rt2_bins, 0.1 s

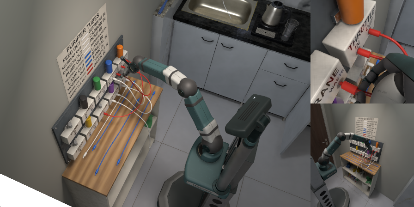R 717 -229 1079, 50 44 -75, 6 -88 -48, 0, tips 18 37 106, 19 53 108, 7 45 63. Base. Camera 115 889 2517, 18 -57 -80, -92 -38 6

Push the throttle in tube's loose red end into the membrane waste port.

0 130 128 128 128 128 128 255 128 128 128 128 128 128 128 128 128 128 128 128
